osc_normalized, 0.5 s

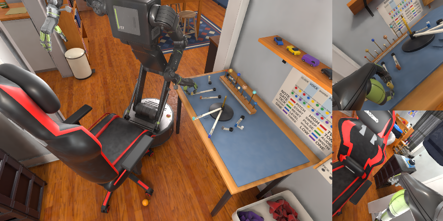R 380 -291 1110, 0 0 -100, 100 0 0, 96, tips 15 -12 123, 21 106 124, 4 106 125, -13 107 122, -28 104 102. L 21 414 729, -16 26 -95, 52 -79 -31, 25, tips 15 -27 124, 24 -67 125, 6 -67 125, -10 -40 66, -21 -39 60. Base. Camera 971 679 1604, -60 -30 -74, -44 90 -1

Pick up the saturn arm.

[0.000, 0.002, 0.001, 0.000, 0.000, 0.000, -1.00, 0.000, 0.000, 0.000, 0.000, 0.000, 0.000, 0.000, 0.000, 0.000, 0.000, 0.000, 0.000, 0.000, 0.000, 0.000, -0.008, 0.008, 0.001, 0.000, 0.000, 0.000, 1.00, 0.011, -0.138, -0.041, -0.006, 0.062, -0.015, 0.000, 0.059, -0.018, 0.000, 0.002, -0.015, 0.002, -0.003, -0.016, 0.000, 0.000, 0.000]
